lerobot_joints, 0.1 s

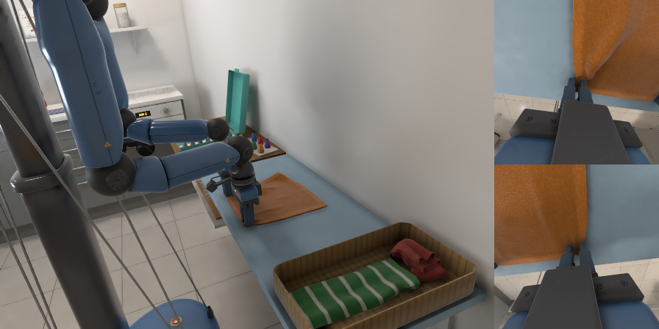R joints -15 -9 97 2 -87 15, 367 -129 15, 1 3 -100, 0 -100 -3, 15. L joints -26 -5 94 2 -87 26, 367 68 16, 1 -3 -100, 0 -100 3, 10. Torso joints 807. Base. Camera 144 -899 540, 27 88 -40, 93 -34 -11
{"right_j1.pos": -15.4, "right_j2.pos": -8.8, "right_j3.pos": 96.6, "right_j4.pos": 1.7, "right_j5.pos": -87.0, "right_j6.pos": 15.3, "right_grip.pos": 16, "left_j1.pos": -26.2, "left_j2.pos": -5.5, "left_j3.pos": 93.6, "left_j4.pos": 1.5, "left_j5.pos": -86.9, "left_j6.pos": 26.1, "left_grip.pos": 11, "t1.pos": 807.5, "forward.pos": 0.0, "left.pos": 0.0, "turn_left.pos": 0.0}

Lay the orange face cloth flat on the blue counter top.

{"right_j1.pos": -14.4, "right_j2.pos": -8.8, "right_j3.pos": 96.1, "right_j4.pos": 2.1, "right_j5.pos": -86.9, "right_j6.pos": 14.3, "right_grip.pos": 31, "left_j1.pos": -25.3, "left_j2.pos": -5.6, "left_j3.pos": 93.0, "left_j4.pos": 2.0, "left_j5.pos": -86.8, "left_j6.pos": 25.2, "left_grip.pos": 31, "t1.pos": 806.9, "forward.pos": 0.1, "left.pos": 0.1, "turn_left.pos": 0.0}
